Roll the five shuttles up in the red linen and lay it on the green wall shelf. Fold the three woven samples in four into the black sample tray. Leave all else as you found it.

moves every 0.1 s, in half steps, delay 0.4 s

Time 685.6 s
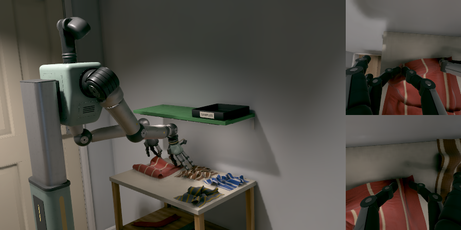C510 R501676768511597520570507429022t500479645i523602629m500519647r477599632e453599679 L472662791532590529568499427000t500505646i523422645m500487647r477422645e372615734

Rt500507498i500494505m500490497r500496503
Rt500502499i500497502m500498499r500499501
R501498496t500491502i500502498m500512503r500503498
Rt500483502i500506495m500523504r500507494
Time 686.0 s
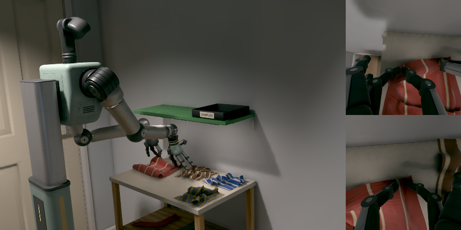C510 R501676768511597520570507429013t500482644i523600631m500513645r477598633e453599679 L472662791532590529568499427000t500505646i523422645m500487647r477422645e372615734

R500498494t500482502i500505496m500522503r500505496
R500496494i500504497
Rm500510501r500504496
R501500496t500497500m500507500r500502498
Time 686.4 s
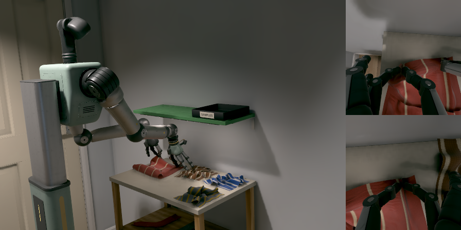C510 R502676767511597520570507429012t500483644i523597633m500512644r477597634e453600679 L472662791532590529568499427000t500505646i523422645m500487647r477422645e372615734

R501500496
R501500496499502499500m500505501
R501498496
R501500496499500499500
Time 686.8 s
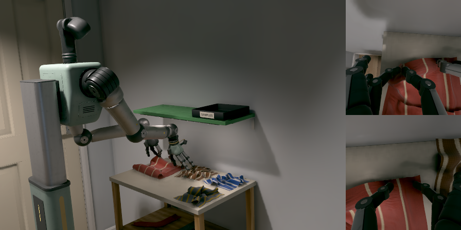C510 R502676767511597520570507429044t500468645i523603629m500530646r477601630e453600678 L472662791532590529568499427000t500505646i523422645m500487647r477422645e372615734

R500500497497500497500m500502501
hold
R500502497497502497500
hold
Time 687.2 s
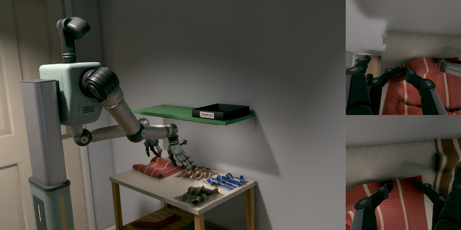C510 R502676767512598519569505428047t500468645i523603629m500532646r477602629e453600678 L472662791532590529568499427000t500505646i523422645m500487647r477422645e372615734

R500500497499500499500m500502501
hold
hold
R497500500t500502500m500498500
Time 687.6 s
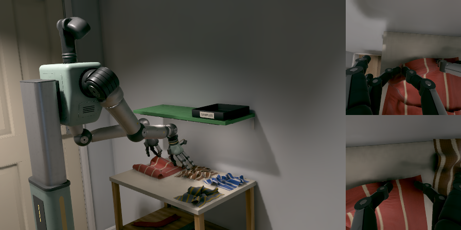C510 R502676767514598516569502428047t500467645i523603629m500532647r477602629e454599679 L472662791532590529568499427000t500505646i523422645m500487647r477422645e372615734

R496500502t500505500m500495500
R493500504
R492500503t500505500m500495500
R492500503t500505500m500494500
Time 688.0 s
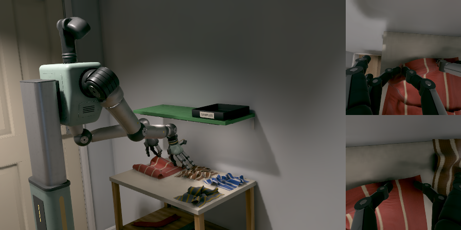C510 R502676767514598515569501428046t500468645i523603629m500531647r477602629e454599680 L472662791532590529568499427000t500505646i523422645m500487647r477422645e372615734

R492500503t500505500m500494500
R492500503501500501500t500505500
R493500504t500505500m500495500
R494500503t500505500m500495500
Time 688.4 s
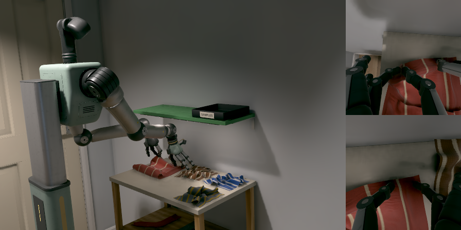C510 R501676768514598515569501428037t500473645i523603629m500528647r477602629e454598680 L472662791532590529568499427000t500505646i523422645m500487647r477422645e372615734

R494500503t500505500m500495500
R493500502501498501500t500505500m500495500
R492500503t500505500m500495500
R494500503501500501500t500505500m500495500
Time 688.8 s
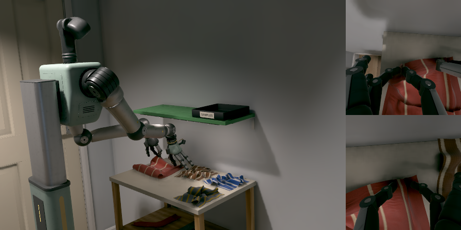C510 R500676769514598516569502428026t500479645i523603629m500522647r477602629e453597681 L472662791532590529568499427000t500505646i523422645m500487647r477422645e372615734

R494500503t500505500m500495500
R493500504501500501500t500505500m500495500e507494501
R492500503t500505500m500495500e508496500
R496498499501500501500t500505500m500495500e504496501
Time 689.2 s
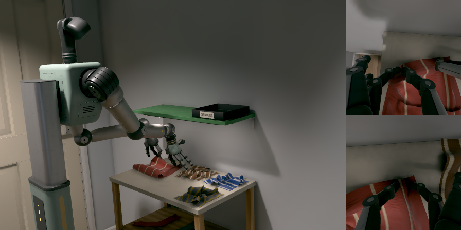C510 R499676770513598516569503428016t500484645i523603629m500518646r477602629e453597682 L472662791532590529568500427000t500505646i523422645m500487647r477422645e372615734

Rt500505500m500495500
Rt500505500m500495500
Rt500505500m500495500
Rt500505500m500495500
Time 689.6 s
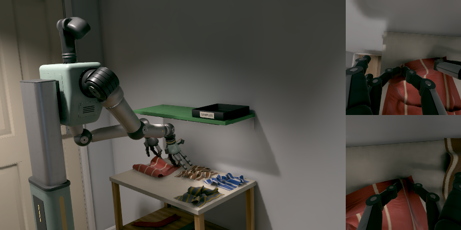C510 R498676771513598517569504428005t500489645i523603629m500512646r477602629e454597681 L472662791532590529568499427000t500505646i523422645m500487647r477422645e372615734

R500500497t500506500m500494500
Rt500505498m500493497
Rt500514493i500495504m500480490r500496503
Rt500522488i500494505m500469482r500494505
R500494497501500499500t500524486i500494505m500465479r500494505
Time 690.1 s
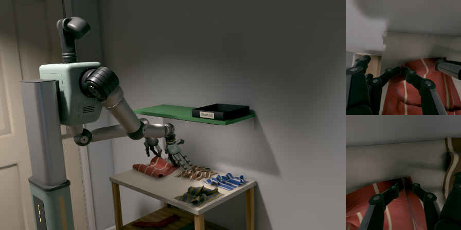C510 R498676771513598517569504428000t500492646i523603629m500510648r477602629e454597681 L472662791532590529568499427000t500505646i523422645m500487647r477422645e372615734

R498486496503500497500i500494505r500494505
R497476494505500494500t500521488i500494505m500469482r500494505
R494470492507500490500t500516492i500493505m500477489r500493505 L498498496
R494468489508500488500t500513494i500493504m500481492r500493504
